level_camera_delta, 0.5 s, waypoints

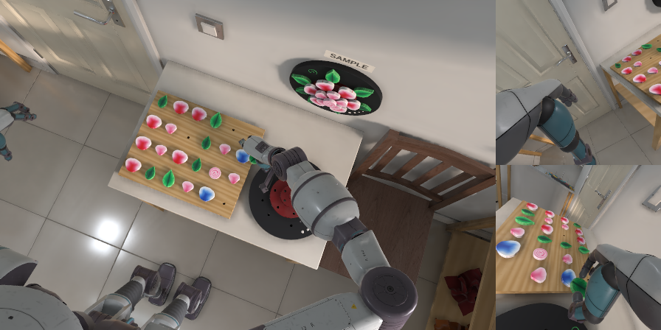R 31 1330 338, -1 100 1, -66 -1 75, 21, tips 24 30 134, 25 85 136, 9 56 79. L -702 1177 370, 0 100 1, -36 1 -93, 119, tips 22 14 152, 30 -130 154, 6 -130 154. Base. Camera 1412, 0 97 23, 100 0 0

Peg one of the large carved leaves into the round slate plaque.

R690507427500530499485t500507498i501492497m500500500 L500499500500500500500
